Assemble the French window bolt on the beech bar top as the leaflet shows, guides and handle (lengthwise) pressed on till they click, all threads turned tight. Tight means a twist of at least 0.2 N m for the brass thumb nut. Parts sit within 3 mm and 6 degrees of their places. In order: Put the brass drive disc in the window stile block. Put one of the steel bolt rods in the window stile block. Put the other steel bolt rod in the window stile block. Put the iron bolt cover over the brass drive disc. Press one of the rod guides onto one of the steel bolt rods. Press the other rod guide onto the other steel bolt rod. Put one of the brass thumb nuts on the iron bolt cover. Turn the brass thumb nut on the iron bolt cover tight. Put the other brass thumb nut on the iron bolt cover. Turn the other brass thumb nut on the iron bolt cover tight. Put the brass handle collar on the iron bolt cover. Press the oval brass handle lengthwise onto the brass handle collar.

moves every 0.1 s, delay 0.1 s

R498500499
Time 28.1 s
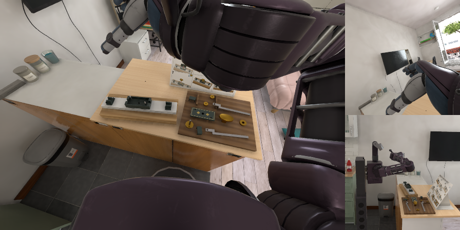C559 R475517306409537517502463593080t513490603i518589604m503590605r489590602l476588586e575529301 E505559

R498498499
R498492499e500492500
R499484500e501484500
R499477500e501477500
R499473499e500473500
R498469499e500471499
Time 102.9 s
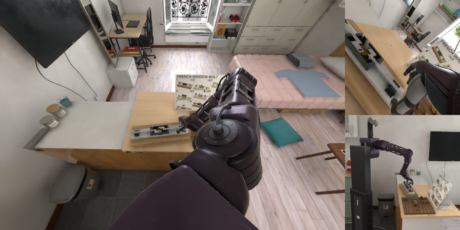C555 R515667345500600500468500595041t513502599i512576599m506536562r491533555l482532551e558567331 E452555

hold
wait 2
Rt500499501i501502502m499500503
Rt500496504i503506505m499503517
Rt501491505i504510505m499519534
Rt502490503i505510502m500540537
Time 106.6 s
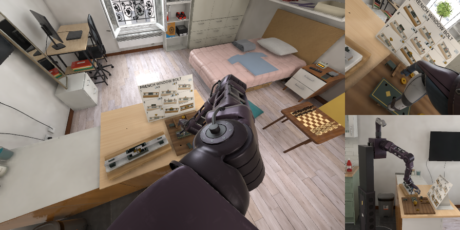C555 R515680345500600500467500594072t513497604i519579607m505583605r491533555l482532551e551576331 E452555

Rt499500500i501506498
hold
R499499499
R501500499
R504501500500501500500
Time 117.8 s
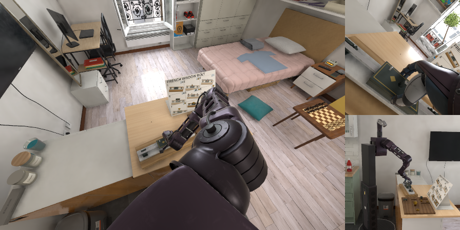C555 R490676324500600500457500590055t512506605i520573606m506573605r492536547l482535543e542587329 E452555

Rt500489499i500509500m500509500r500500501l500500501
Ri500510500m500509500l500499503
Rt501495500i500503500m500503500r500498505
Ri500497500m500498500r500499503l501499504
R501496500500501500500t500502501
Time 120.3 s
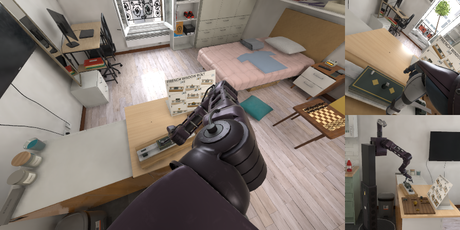C555 R496667328496600499474500597053t513495604i513583605m505537562r492534555l482532550e548580331 E452555

R513494510500520504500t500512500i500488500
R522492517500529506500t500504500i500494500
R532493524500534508500t501519499i501480499m500500498r500500498l500501499
R537496529501536508500t500507500i500494500m501500500r500499500l500501500
R542500533502536507500t500499500i500503500m500500501r500500501e516486498
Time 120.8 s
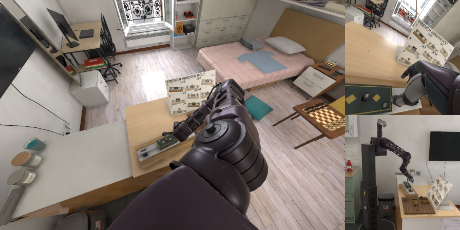C555 R507665338486599503520500598022t513515604i513562605m505537561r492534554l482533549e555576330 E452555

R544503535503536507500i499509500r500500501l500500501e512487499
R544506537504535507500
R545510537505536506500
R541513535505533505500e504507495
R534516531505531504500e506516490
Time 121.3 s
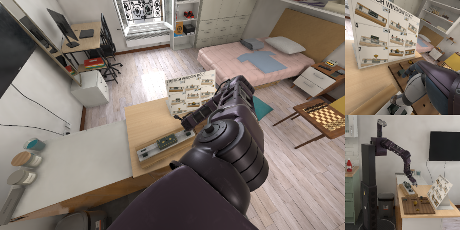C555 R528668356481596519572500570034t513508605i512571605m505537563r492534556l482533550e559573328 E452555

R530521530506532504500e504529484
R529525529507533503500e498538481
R523523522506529502500e493536484
R514519513504521501500e490529488
R505510506503511500500
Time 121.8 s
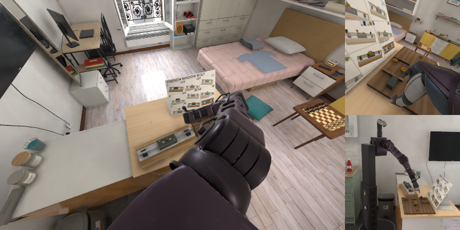C555 R541679369489593535596501528034t513508605i512571605m505537563r492534556l482533550e558588321 E452555

R501504502
hold
R499500499500500500500
hold
hold
R500500502
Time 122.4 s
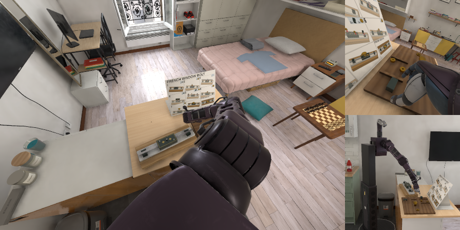C555 R542680370491593537597500524034t513508605i512571605m505537563r492534556l482533550e557590321 E452555

R503502506
R506507512
R509512516e491514494
R507513513
R505513506
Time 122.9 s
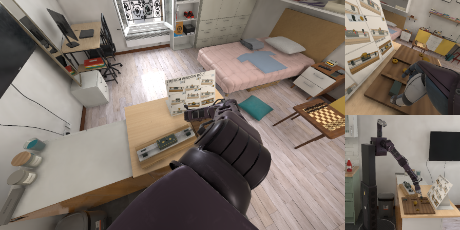C555 R545684375491593536597500524034t513508605i512571605m505537563r492534556l482533550e554594319 E452555

R501512501500500500500
R500512500
R499510499e492512494
R499508499e494511493
R500505498
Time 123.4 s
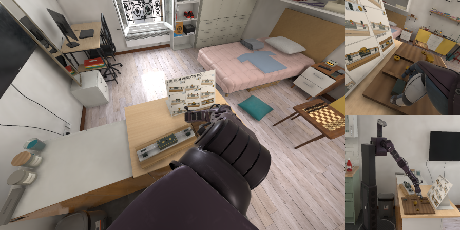C555 R545690376491593536597500524034t513508605i512571605m505537563r492534556l482533550e550599316 E452555

hold
hold
R499499499t500505500i500494500
hold
Rt500505500i500495500
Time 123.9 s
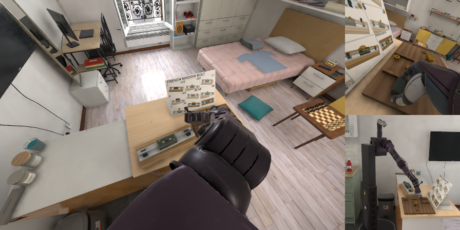C555 R545691376491593536597500524028t513511605i512567605m505537563r492534556l482533550e549600316 E452555

Rt500504500i500495500
Rt500504500i500495500
Rt500504500i500495500
Rt500501500i500501500
Rt500507499i501493499m500500499r500500499l500500499
Rt501515497i502485497m500500497r500500497l500500498
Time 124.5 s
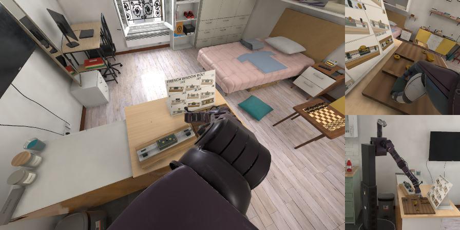C555 R545691376491593536597500524022t513515605i513563605m505537562r492534555l482533550e549600316 E452555

Rt501520495i502479495
Rm500500497r500500498l501500498
Rt502521495i503479494m500500497r500500498l501501498
Rr500500498
Rm500500497r500500498l500500498
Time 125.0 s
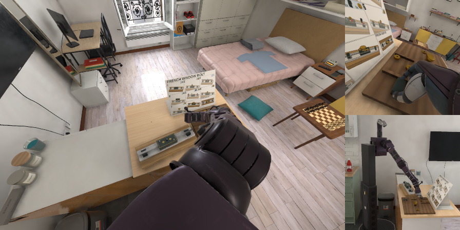C555 R545691376491593536597500524020t513516605i513561605m505537557r492534551l483534547e549600316 E452555

hold
Rm500500498r500500498l500500498
Rm500500498r500500498
hold
R500499499m500501498r500501498l500501498
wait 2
R500494499
R498488497500499500500r499501500
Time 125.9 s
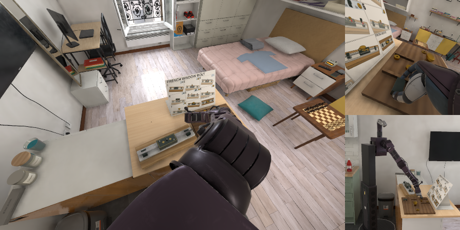C555 R545691376491593536597500524021t513516605i514561605m505538553r492535547l482535543e550600316 E452555

R486476489500494500500e523485501
R472466479500487500500e530478501
R460462469500479500500
R454465463500474500500
R449471460500472500500
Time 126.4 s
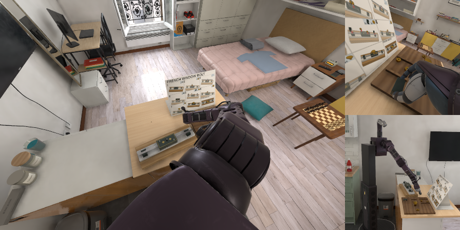C555 R534677367484593534590500543020t513516605i514561605m505538553r491535547l482535543e562590317 E452555

R447475459500472500500
R447479459500474500500
R448481460500475500500t503521494r500501499e496503501
R459487469500481500500e494504501
R469492478500487501500e496508496
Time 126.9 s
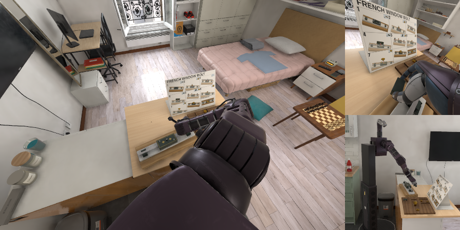C555 R509666348472593524564500577020t513516604i514561605m505538553r491536547l482535543e562589318 E452555

R476495483499490501500e505522476
R480495484500491501500e510530464
R483495485500492500500e508528464
R474493478501488500500e499525471
R459492469501481500500e491525476
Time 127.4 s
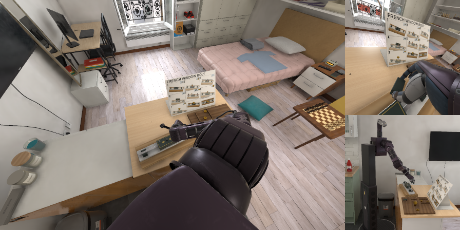C555 R498663340468593518550501587020t514517604i514561605m505538553r491536547l482535543e563601305 E452555

R447492460500476500500e484528474
R443494458500474500500e480531468
R443497457500472500500e478529468
R444502457500469501500e477521481
R447509460500466501500e478511499
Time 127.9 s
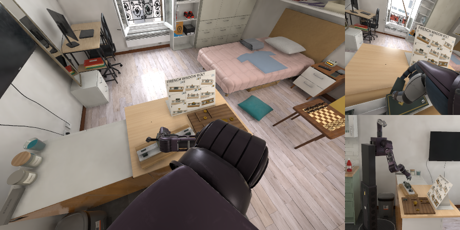C555 R473661320463593504511500599020t514517604i514561605m505538553r491536547l482535543e554615292 E452555

R451517465500462501500e480503513
R464522474500466500500e485498517
R479523485500474500500
R491518493499485500500
R498509498499493501500
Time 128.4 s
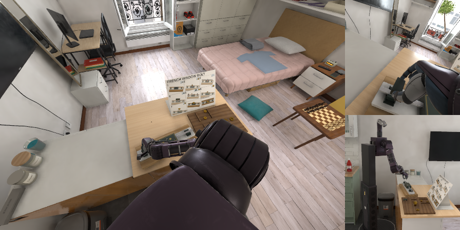C555 R456669307466593486460500592020t514517604i514561605m505538553r491536547l482535543e547615296 E452555

hold
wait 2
R499500499
hold
R499501498502500501500
R500503497506499502500
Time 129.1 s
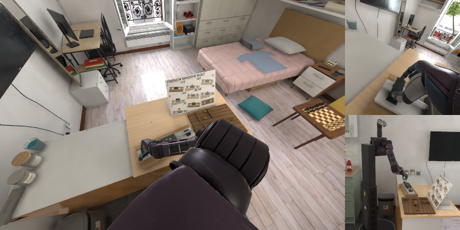C555 R455671306466592484457500590020t514517604i514561605m505538553r491536547l482535543e547615297 E452555

R501505496508499503500
R501506495509499504500
R500506496507499504500
R500504498
R499503501
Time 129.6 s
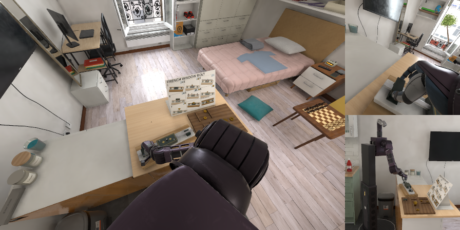C555 R456673305461592494456487589020t514517604i514561605m505538553r491536547l482535543e548617291 E452555

R498501502501500500500
R497501502499500498500
R498502501496500494500
R497502501494501490500
R497502501495501488500
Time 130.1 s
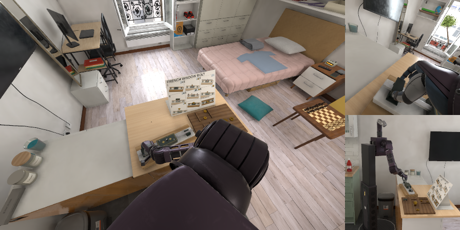C555 R455674306465593491455491589020t514517604i514561605m505538553r491536547l482535543e546617294 E452555

R497502500497500490500
R498503499499500493500
R498502499
R498501499499500500500
R499500499498500504500
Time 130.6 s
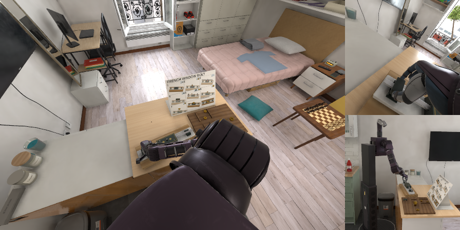C555 R455675306476596488455500589020t514517604i514561605m505538553r491536547l482535543e542617295 E452555

R501501500496500508500
R503503501496500509500
R503504501496500508500e510496503
R501504500
R500505499500500500500
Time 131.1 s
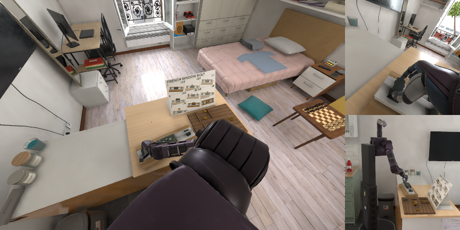C555 R455676306465592483455500589020t514517604i514561605m505538553r491536547l482535543e546616296 E452555

R499504499
hold
hold
hold
hold
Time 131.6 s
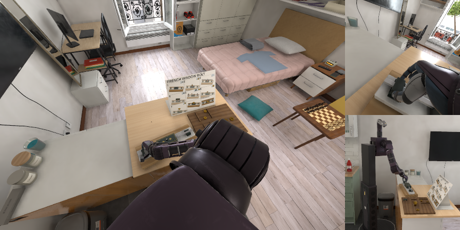C555 R455678306466592483455500589020t514517604i514561605m505538553r491536547l482535543e545616295 E452555

hold
R499501499
hold
hold
hold
R499502499t503530490i504470488
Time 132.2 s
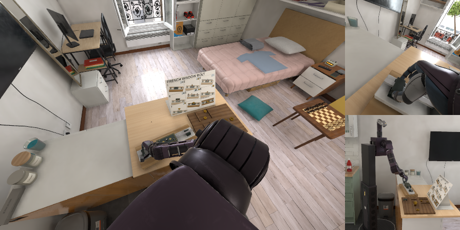C555 R455678306466592483455500589020t514517604i514561605m505538553r491536547l482535543e545616295 E452555

R499504499t503536486i505464483
R500506499
R500509499500500499500t504537485
R500511499t503537485
R500512499
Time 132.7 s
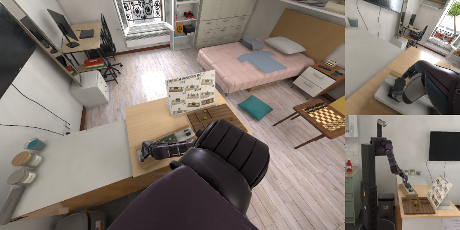C555 R455679307466592483455499589020t515517604i513560605m505538553r491536547l482535543e544617295 E452555

R499511499
hold
hold
R499506499
R499502499
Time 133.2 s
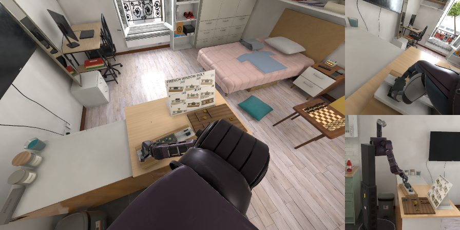C555 R455679307465592483455499589019t515517604i513561605m505538553r491536547l482535543e544617296 E452555

R499498499
R499496498
R499496498
hold
R500497499
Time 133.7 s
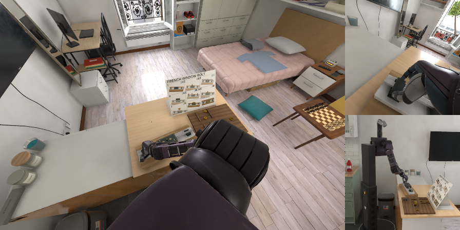C555 R455678306467593483455500589020t514517604i512560605m505538553r491536547l482535543e545616295 E452555

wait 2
R500500499t505542480i508461480
R500502499t503534487i505468487
R500502499t501512498i502488498
Rt500499500i500501500
Rt499497500i499503500
Rt500495500i500504500
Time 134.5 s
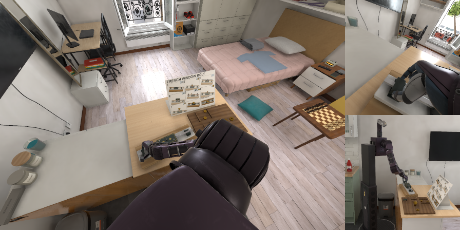C555 R455678307466593483455500589022t514515605i512563605m505538553r491536547l482535543e545617295 E452555

Rt499490499i500509500m500499504r500499503l500500502
Rt499493500m500500505l500499503
Rt499498500i500502500m500500505r500498506l501498505
R499499499m500500505r500500504l500499503
R499493499m500499504r500500503l500500503
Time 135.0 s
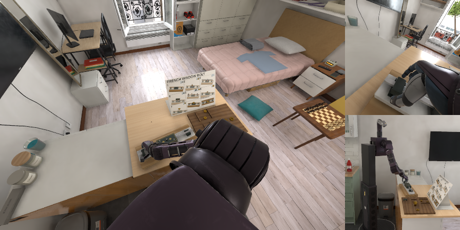C555 R455678306466593483455500589034t513507604i512570605m505537558r492534552l482533547e545617295 E452555

R502486500m500499503r500500502l500500501
R517478500500499500500l500500501
R535475500500498500500t499499500i500502500m500500501r500500501l500500501e537477515
R552478500500498500500r500500501e549466516
R562484501500497500500t500499500
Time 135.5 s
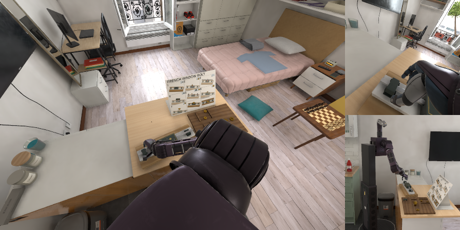C555 R464670307467593483454500589032t513508604i512570605m505536562r492534554l482533549e558609300 E452555

R567490500500497500500
R568494500500497500500
R569500500500497500500
R565505500500497500500
R550511500500497499500e523472493
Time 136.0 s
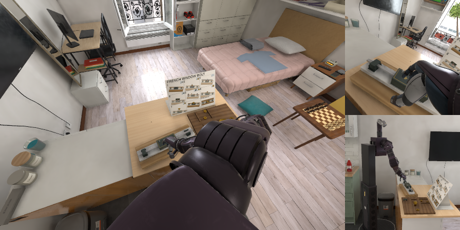C555 R496666307467593481450500587033t513508604i512571605m505536562r492534555l482533549e580587300 E452555

R532514500500497499500e512488492
R514511500e505498494
hold
R500501500
hold
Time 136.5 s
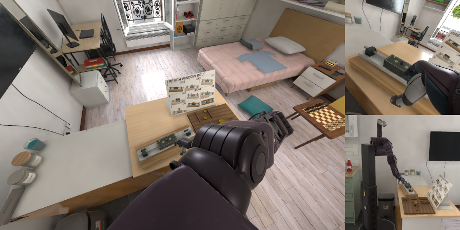C555 R508671307468593480447500585033t513508604i512571605m505536562r492534555l482533549e583584298 E452555

hold
hold
hold
B497495500
B492487500
B486477500
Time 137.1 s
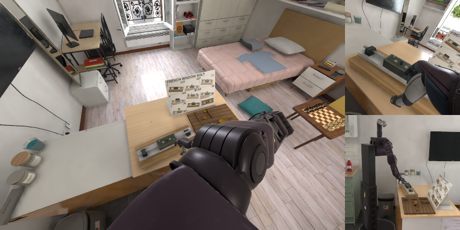C555 R509670308469593480447500585033t513508604i512571605m505536562r492534555l482533549e585584299 E452555

B481468500
B477460500
B473454500
B470449499
B468446499
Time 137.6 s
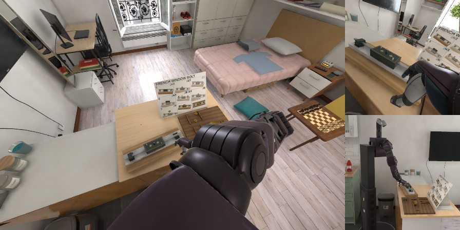C555 R509671307469593480447500585033t513508604i512571605m505536562r492534555l482533549e583584298 E452555

B468445500
B468446500
B469448500
B471452500
B475457500
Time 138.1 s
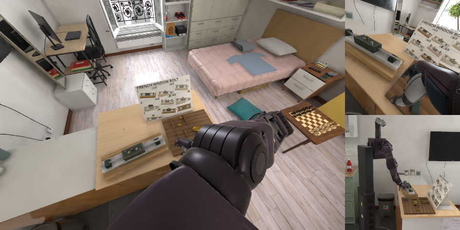C555 R508671307468593480447500585033t513508604i512571605m505536562r492534555l482533549e582584298 E452555

B479465499
B484473499
B489482500
B495491500
hold
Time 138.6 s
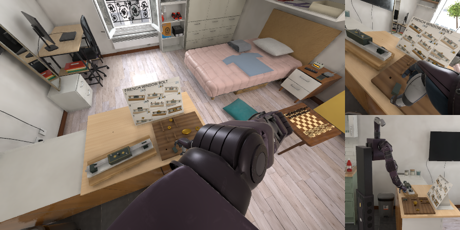C555 R507671307468593480447500585033t513508604i512571605m505536562r492534555l482533549e581584298 E452555

hold
hold
hold
hold
hold
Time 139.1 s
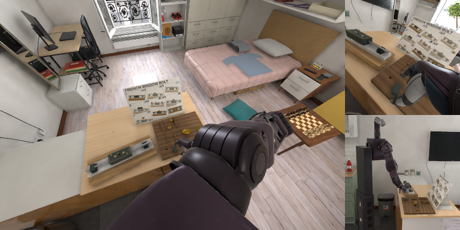C555 R508671307468593480447500585033t513508604i512571605m505536562r492534555l482533549e583584298 E452555

hold
hold
R497508500
R496518500
R496525500
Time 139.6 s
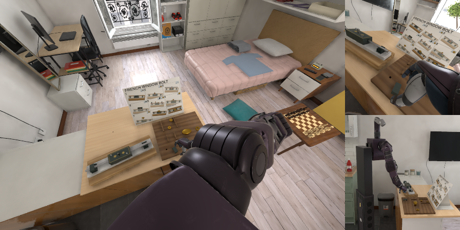C555 R508674307468593480447500585033t513508604i512571605m505536562r492534555l482533549e582587296 E452555

R496525501
R497517500
R498507500
hold
hold
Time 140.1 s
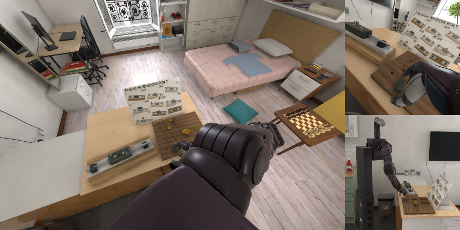C555 R507681308468593480447500585033t513508604i512571605m505536562r492534555l482533549e580593293 E452555

hold
hold
hold
R498499500
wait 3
R497501503
R495503507
R493509513
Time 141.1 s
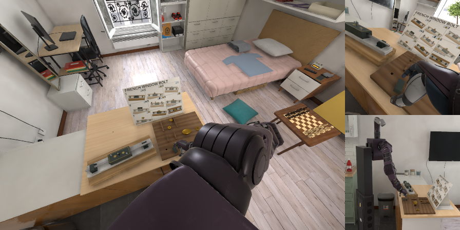C555 R506681309468593480447500585033t513508604i512571605m505536562r492534555l482533549e579593294 E452555

R491513516
R493515513
R495513506
R498513502
R499512500
